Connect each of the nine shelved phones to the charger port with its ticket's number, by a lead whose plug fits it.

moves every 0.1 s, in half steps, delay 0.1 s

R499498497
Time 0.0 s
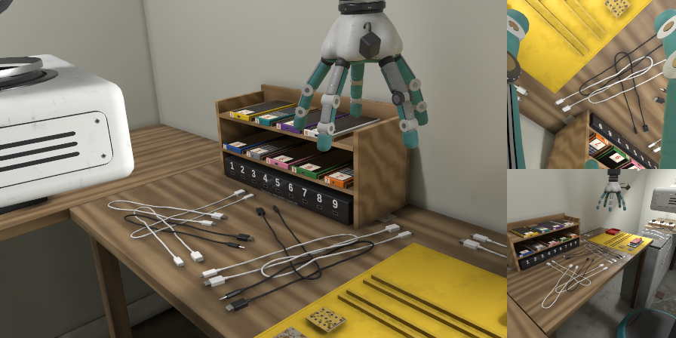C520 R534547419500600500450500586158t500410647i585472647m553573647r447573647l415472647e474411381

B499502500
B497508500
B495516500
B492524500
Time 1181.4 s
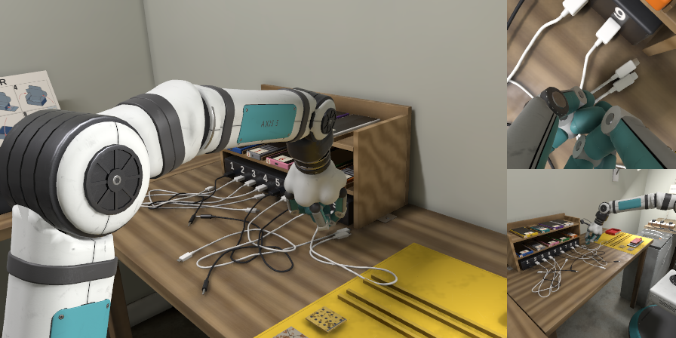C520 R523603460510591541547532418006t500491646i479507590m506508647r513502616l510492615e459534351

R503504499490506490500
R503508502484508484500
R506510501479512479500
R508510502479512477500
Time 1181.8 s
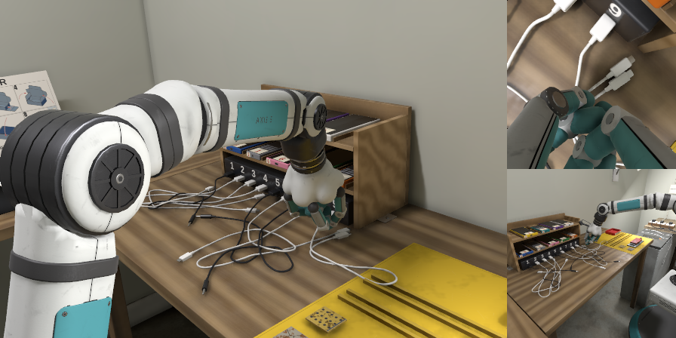C520 R524605461520593531545520413006t500491646i479507590m506508647r513502616l510492615e459535355

R508510502478512478500
R506510501478512478500
R506512501480512482500
R504512500486508488500
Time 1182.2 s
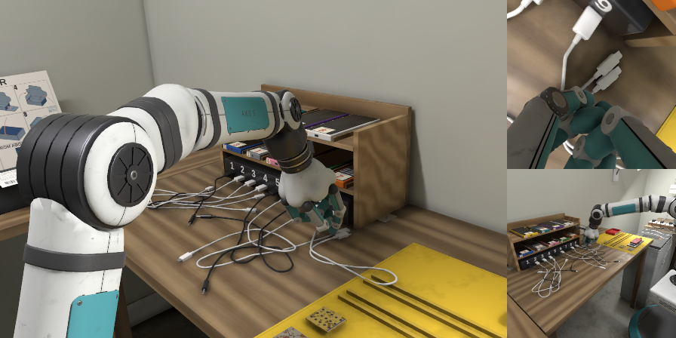C520 R526607461536592515539500408006t500491646i479507590m506508647r513502616l510492615e459537360

R503512499494504494500
R499510497
R499508497
R503504495
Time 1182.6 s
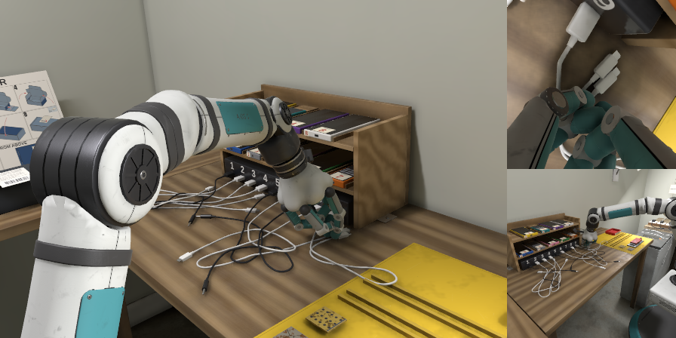C520 R527610461541591508535492407006t500491646i479507590m506508647r513502616l510492615e460538364

R508502490
R511500484498500499500t500503497
R517500477t500504495
R521498475
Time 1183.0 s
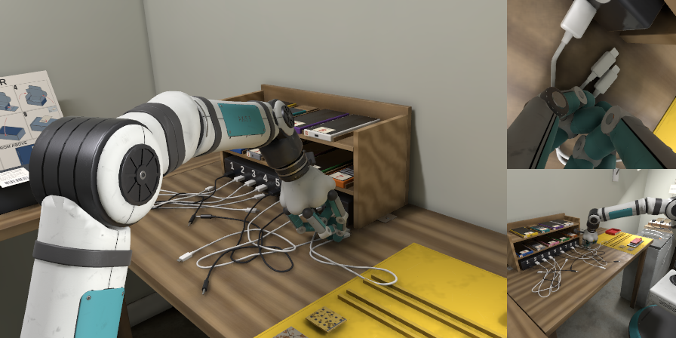C520 R529611459542591507535491407004t500493645i479507590m506508647r513502616l510492615e460538363

R522496473t500501499
R520498472t500500501
R518496476t500501500
R509492484
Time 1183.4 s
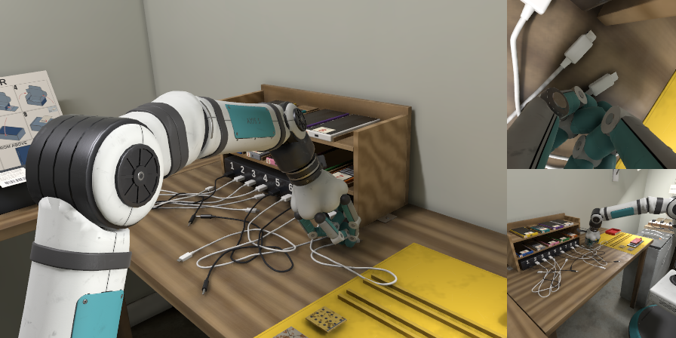C520 R534611454542591507535491407003t500494643i479507590m506508647r513502616l510492615e461537360

R500486491
R489470491
R483454490
R483454490
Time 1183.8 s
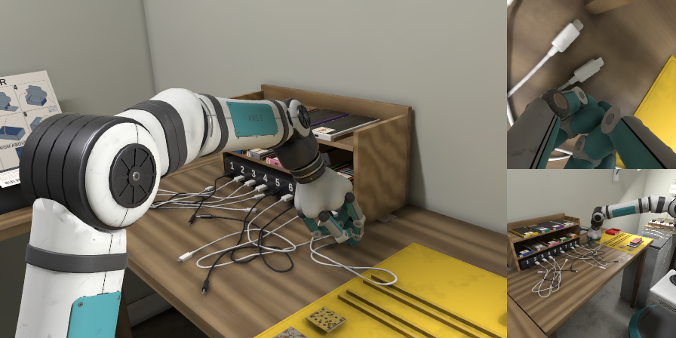C520 R533607451542591507535491407003t500495642i479507590m506508647r513502616l510492615e459535357

R486466492
R491480495
hold
hold
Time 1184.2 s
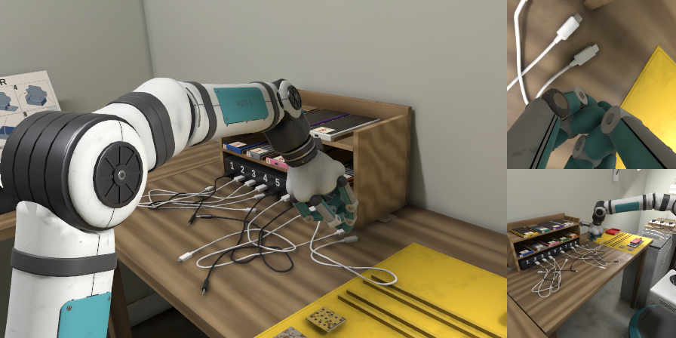C520 R531600450542590507535491407003t500495642i479507590m506508647r513502616l510492615e458535356

hold
R498504508507500504500
R498512520516500509500
R498520533523500513500
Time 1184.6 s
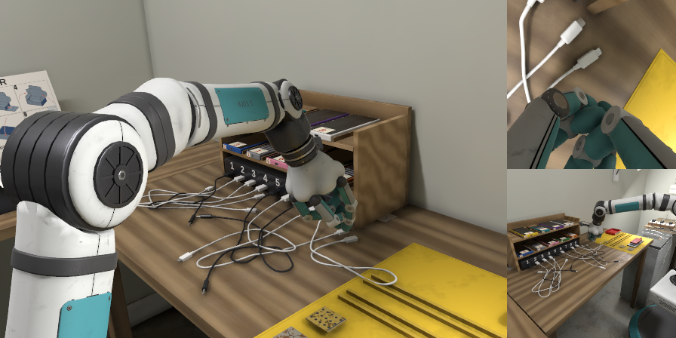C520 R531602453539591512535497406003t500495642i479507590m506508647r513502616l510492615e458535356

R497526542526498515500
R498526540526498515500
R499522531523500513500t500500501
R497518517514500508500
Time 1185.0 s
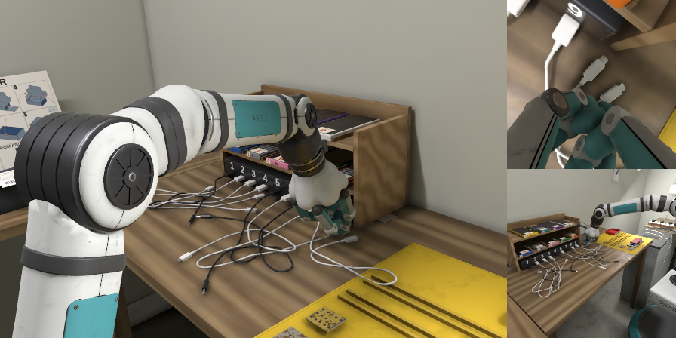C520 R530607462530591527535516408003t500495642i479507590m506508647r513502616l510492615e460535357

R500516504t500500501
R501510498502500501500t500499501
R503504495
R506500490
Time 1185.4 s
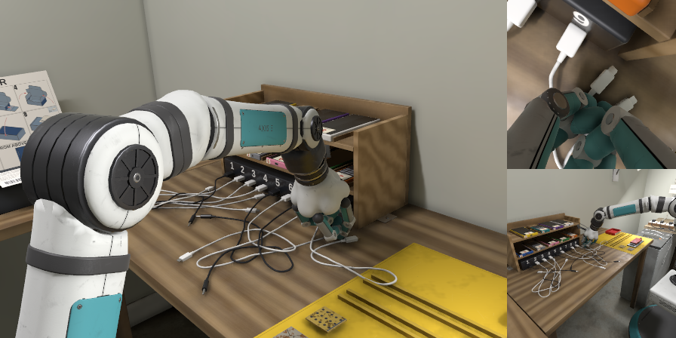C520 R530611463528591531534521408004t500494644i479507590m506508647r513502616l510492615e461536358

R509500484t500499500
R512498479t500499501m501501501
R516498475m501503501
R517498473t500499501
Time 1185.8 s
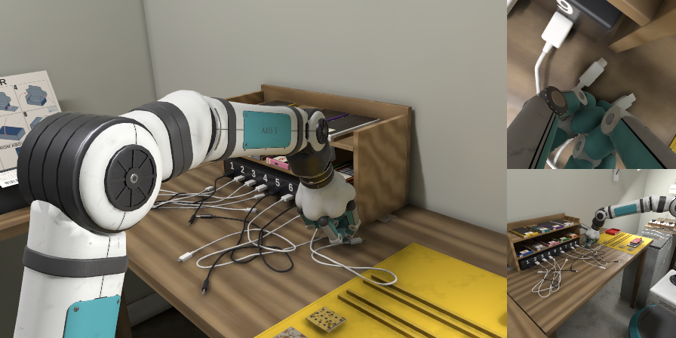C520 R532611460528591531534521408005t500492645i479507590m506507647r513502616l510492615e461535356

R515498477m500504501
R507492483m500505501
R499486490
R489470487m500501500
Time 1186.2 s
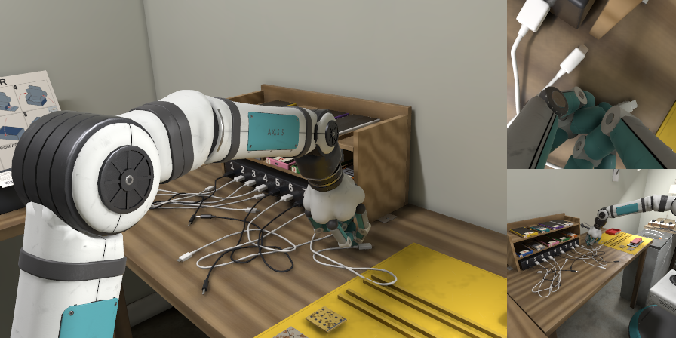C520 R535610456528591531534521408007t500491646i479507590m506511647r513502616l510492615e461534353

R481456480m500497500
R482456479
R486466483
R493480492
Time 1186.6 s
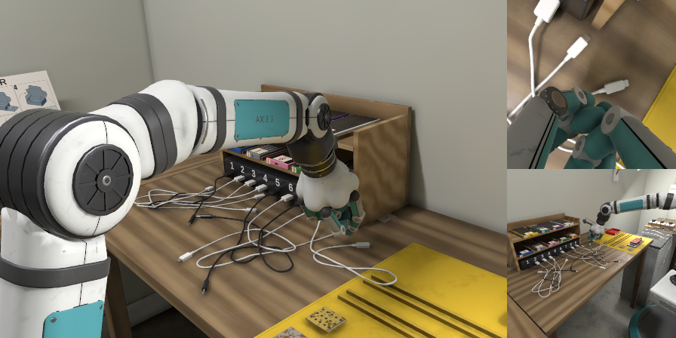C520 R532602452528591531534521408006t500491646i479507590m506509647r513502616l510492615e457533349

Rm500499499
hold
hold
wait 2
Re502494501
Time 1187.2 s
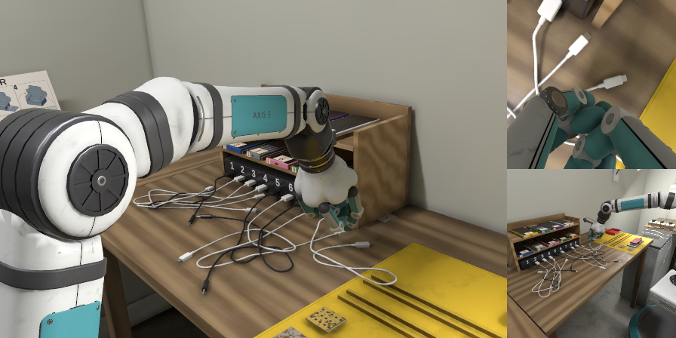C520 R531601452528591531534521408005t500491646i479507590m506508646r513502616l510492615e457533349

hold
Re501486503
R499500497e503482504
Re503478504
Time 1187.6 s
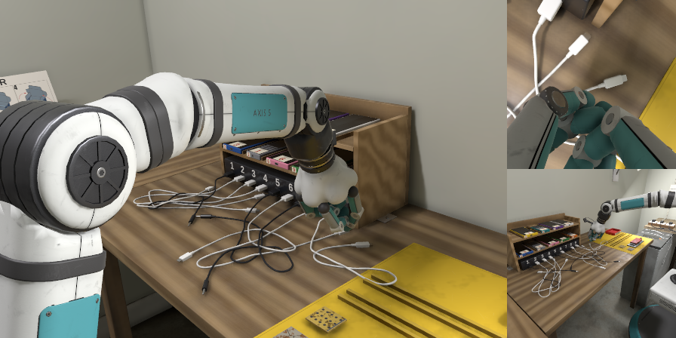C520 R531601452528591531534521408005t500491646i479507590m506508646r513502616l510492615e457531349

Re503478504
Re503476504
Re504474505
Re503470506
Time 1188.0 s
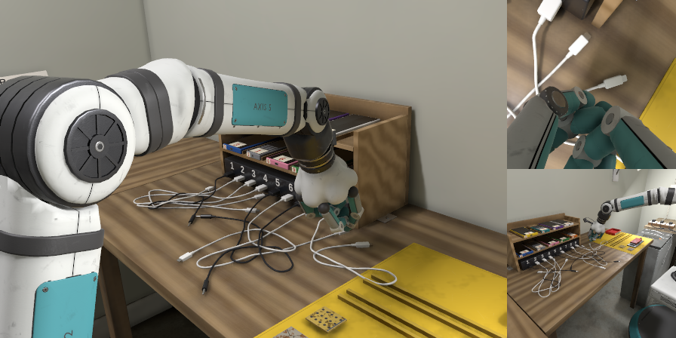C520 R531601452528591531534521408005t500491646i479507590m506508646r513502616l510492615e458524350

Re505466507
Re505464507
Re507464508
Re506464510
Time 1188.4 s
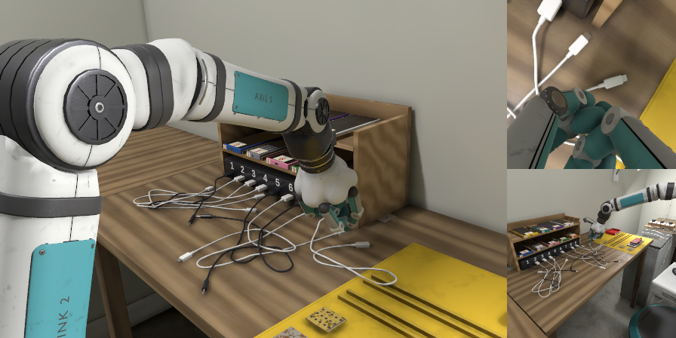C520 R531601452528591531534521408005t500491646i479507590m506508646r513502616l510492615e459516351

R499500497e508464511
Re508464511
Re508464511
Re508464511
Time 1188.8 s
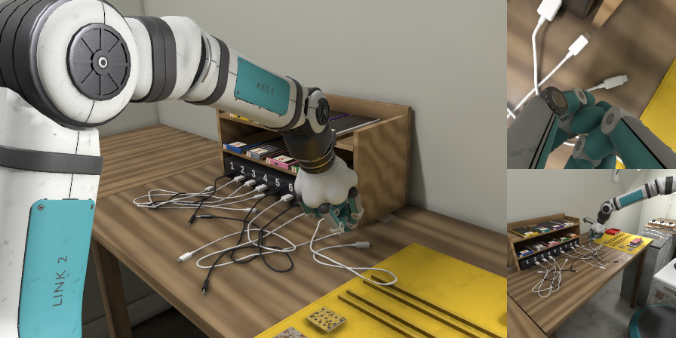C520 R531601452528591531534521408005t500491646i479507590m506508646r513502616l510492615e461508353

Re509464512
Re508464514
Re508464514
Re510466515
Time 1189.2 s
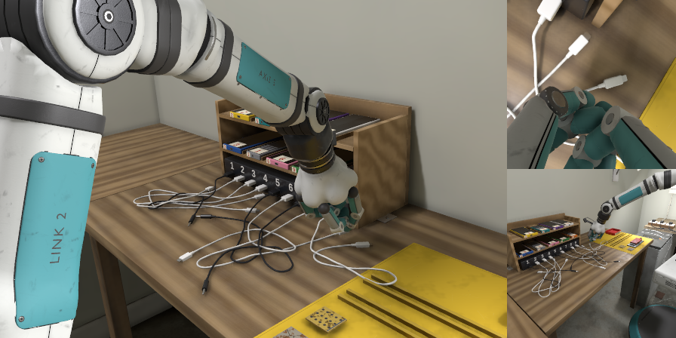C520 R531601452528591531534521408005t500491646i479507590m506508646r513502616l510492615e462502355

Re510466515
Re510466515
Re512468516
Re512468516
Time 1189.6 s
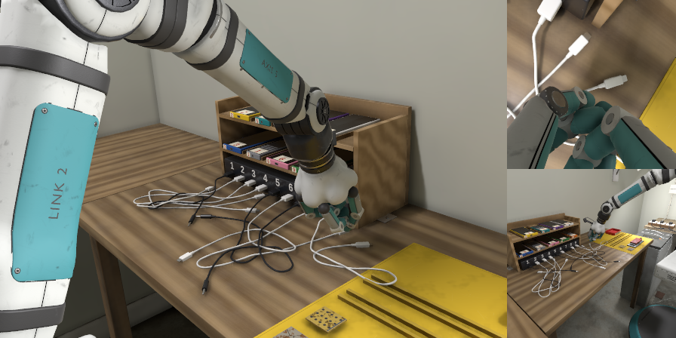C520 R531601452528591531534521408005t500491646i479507590m506508646r513502616l510492615e464495359

R499496497e512468516
Re511468517
Re512472516
Re510478515
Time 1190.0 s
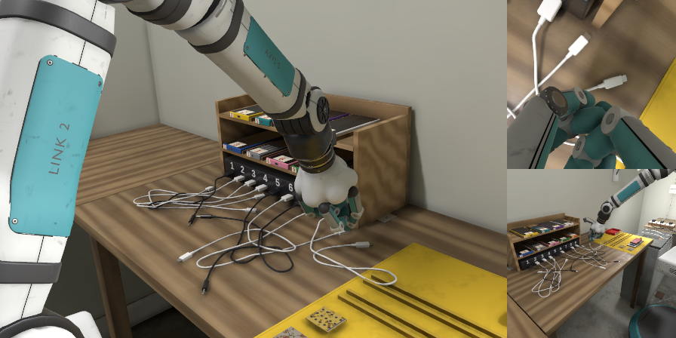C520 R531601452528591531534521408005t500491646i479507590m506508646r513502616l510492615e467486363

Re508482511
Re507486508
R499496497e505488507
Re505490507
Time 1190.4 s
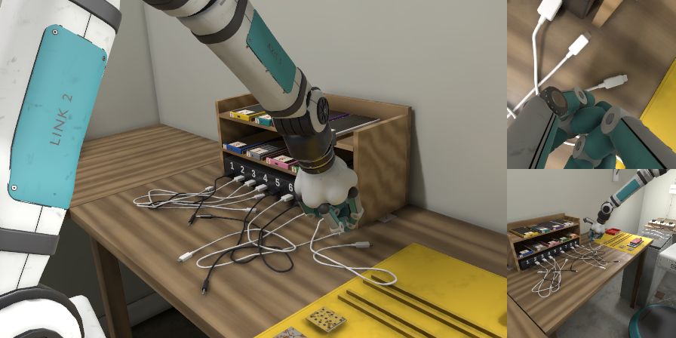C520 R531601452528591531534521408005t500491646i479507590m506508646r513502616l510492615e468483365

hold
hold
Re501496503
hold
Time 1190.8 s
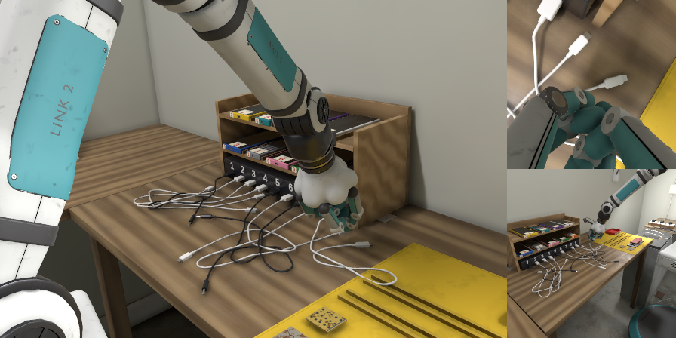C520 R531601452528591531534521408005t500491646i479507590m506508646r513502616l510492615e469481366

hold
hold
hold
R500494496505500503500
R503494495509502505500
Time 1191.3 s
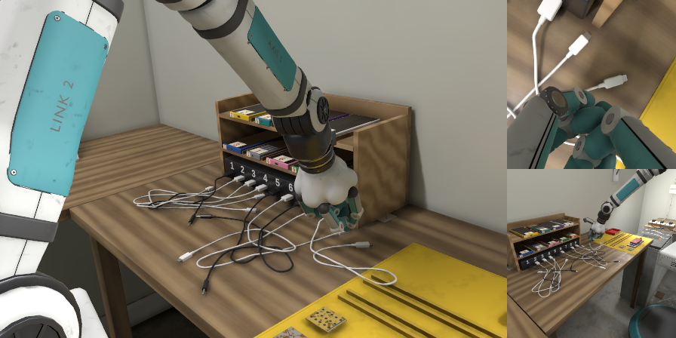C520 R531601452528591531534521408005t500491646i479507590m506508646r513502616l510492615e469481366

R504494493515504506500
R501496494519504506500
R501496494519506506500
R501496494517506503500
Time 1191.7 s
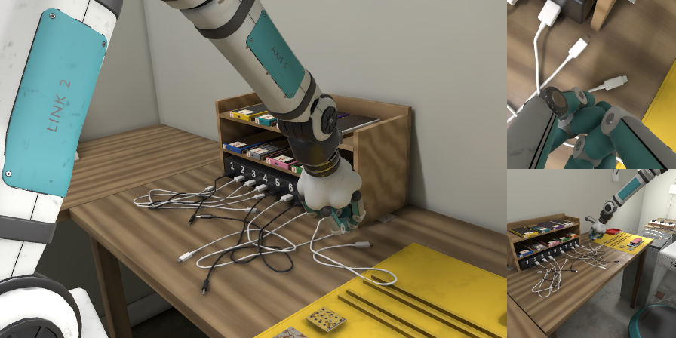C520 R532600451524588541530534411005t500491646i479507590m506508646r513502616l510492615e470480362

R502496492514508499500
R503496490513508498500
R503494490512508495500
R503494490508510493500
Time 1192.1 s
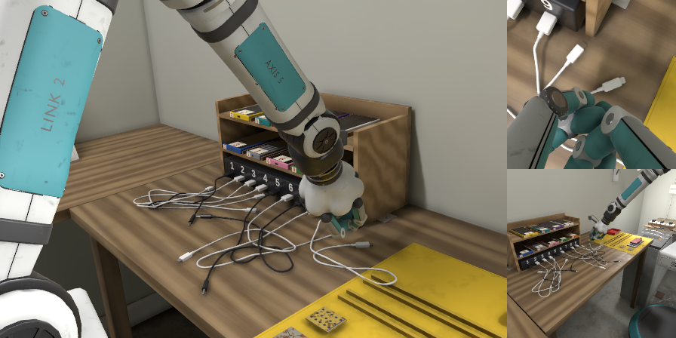C520 R533600451526584548526542413005t500491646i479507590m506508646r513502616l510492615e469479361

R502496492506510494500
R502496492506510494500
R503496490507510492500
R503496490507510492500
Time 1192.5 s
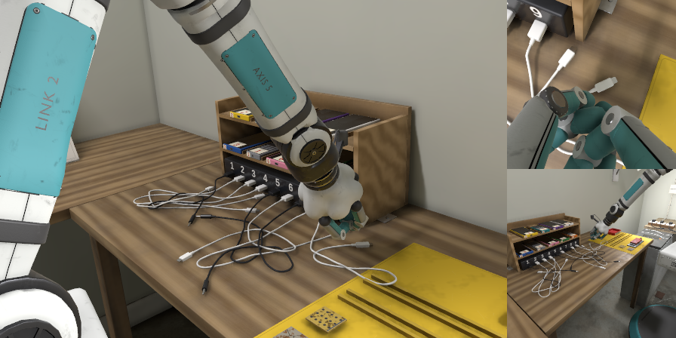C520 R534599449534580550521545413005t500491646i479507590m506508646r513502616l510492615e468478360

R503496490507510492500
R502498492507510492500
R502496492507510492500
R502496492504510493500
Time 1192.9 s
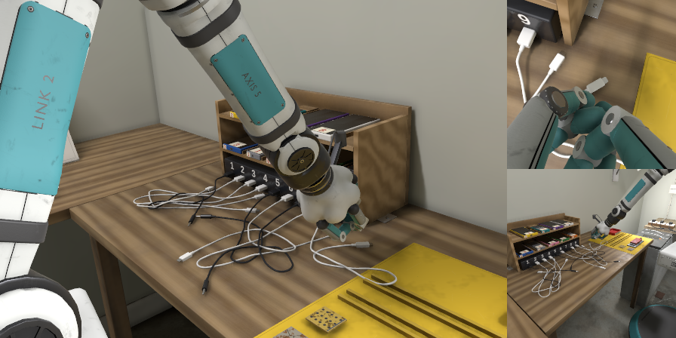C520 R535598448544574551517549414005t500491646i479507590m506508646r513502616l510492615e466478359

R502496492504510493500
R503496490502510492500
R502496492499510490500
R502496492497512489500
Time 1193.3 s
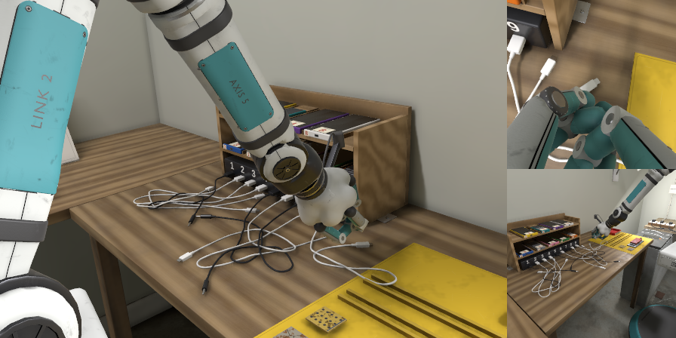C520 R536598447551571549513550414005t500491646i479507590m506508646r513502616l510492615e465477360

R504496493494512490500
R502496492490512492500
R502496492490514494500
R502494492489516496500
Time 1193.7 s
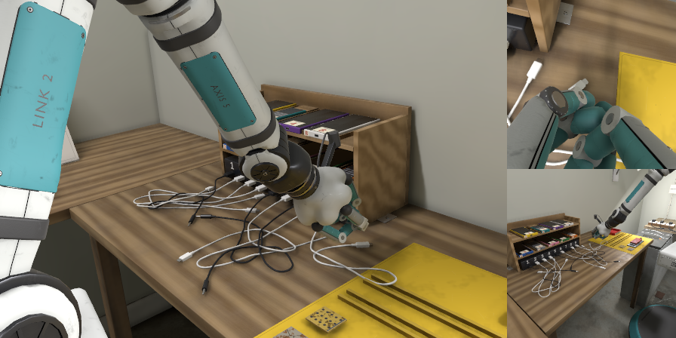C520 R537597445561569539508544410005t500491646i479507590m506508646r513502616l510492615e464478362

R503494495488516498500
R503494495488516500500
R504496493486516504500
R504496493485516506500
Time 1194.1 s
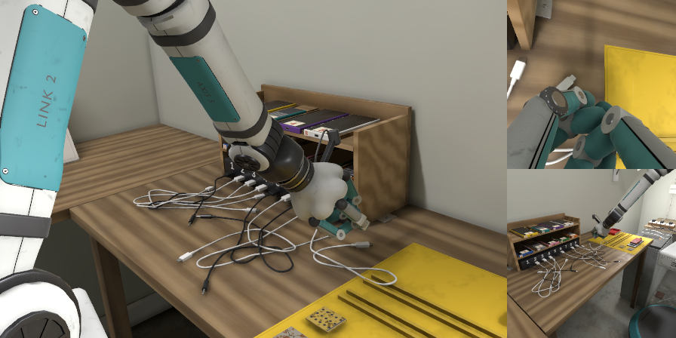C520 R538596444565572525497535406005t500491646i479507590m506508646r513502616l510492615e463479365

R504494493488516509500
R504494493488516514500
R504494493489516516500
R506494494491516520500
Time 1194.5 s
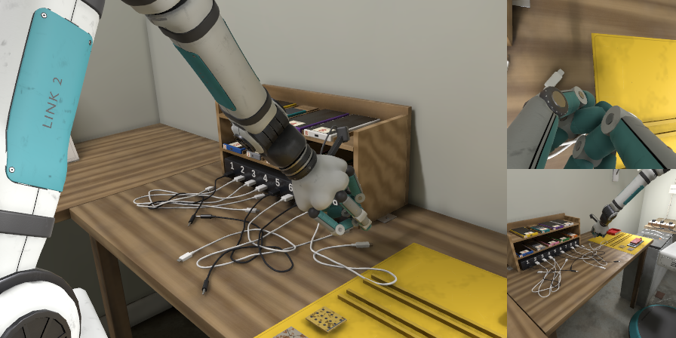C520 R539596442561579510483525405005t500491646i479507590m506508646r513502616l510492615e464481368

R506494494494514524500
R504494493493512528500
R503496495497512530500
R505496496500510532500
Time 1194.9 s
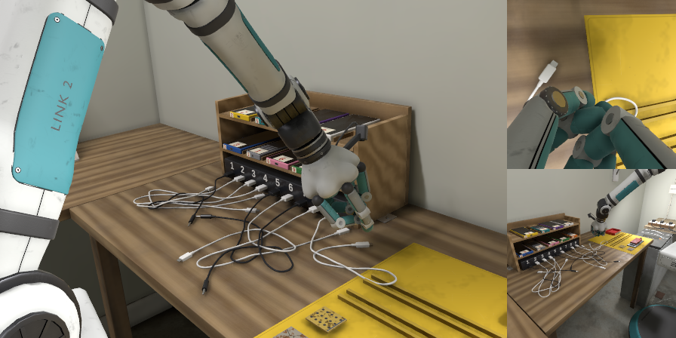C520 R539596441545589499470515406005t500491646i479507590m506508646r513502616l510492615e468483369

R505494496502506529500
R503494495503504520500
R500496496501504510500
R499498497
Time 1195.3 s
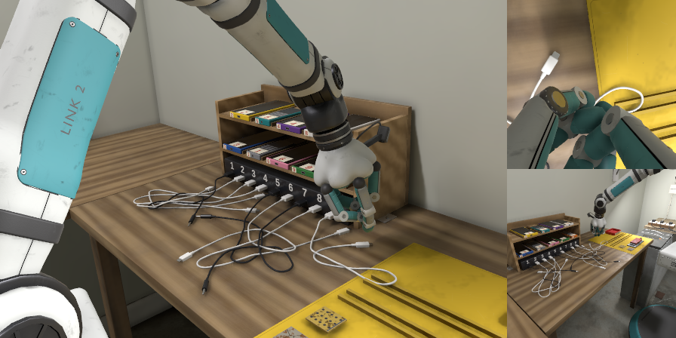C520 R540595440528596499463509408005t500491646i479507590m506508646r513502616l510492615e472484369

hold
hold
Rt500503495i512496529m496495490r492494508l493507510
Rt500501488i562479562m499498487r486504516l437487537
